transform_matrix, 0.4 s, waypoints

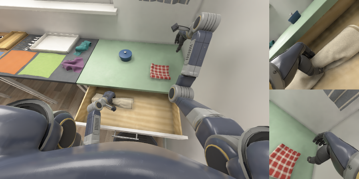R 664 -202 1032, 14 0 -99, 99 0 14, 60, tips 15 9 124, 21 84 125, 4 84 125, -13 84 122, -27 87 109. L 387 222 690, 17 -4 -98, -97 18 -18, 37, tips 21 -4 124, 19 -57 127, 3 -54 127, -13 -52 122, -28 -101 104. Base. Head 7 60. Camera 99 8 1396, 49 6 -87, 12 -99 0
right matrix: -0.001 0.990 0.142 0.664 1.000 0.001 0.001 -0.202 0.001 0.142 -0.990 1.032; gripper: 0.060; thumb: 0.015 0.009 0.124; index: 0.021 0.084 0.125; middle: 0.004 0.084 0.125; ring: -0.013 0.084 0.122; little: -0.027 0.087 0.109
left matrix: -0.186 -0.967 0.175 0.387 -0.983 0.182 -0.038 0.222 0.005 -0.179 -0.984 0.690; gripper: 0.037; thumb: 0.021 -0.004 0.124; index: 0.019 -0.057 0.127; middle: 0.003 -0.054 0.127; ring: -0.013 -0.052 0.122; little: -0.028 -0.101 0.104
base: 0.000 0.000 0.000
head: 0.119 1.049

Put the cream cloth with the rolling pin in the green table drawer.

right matrix: -0.001 0.990 0.142 0.663 1.000 0.001 0.001 -0.202 0.001 0.142 -0.990 1.032; index: 0.021 0.085 0.125
left matrix: -0.187 -0.967 0.175 0.390 -0.982 0.183 -0.039 0.221 0.006 -0.179 -0.984 0.685; gripper: 0.022; thumb: 0.018 -0.044 0.117; index: 0.020 -0.033 0.117; middle: 0.005 -0.041 0.121; ring: -0.011 -0.047 0.120; little: -0.028 -0.102 0.104
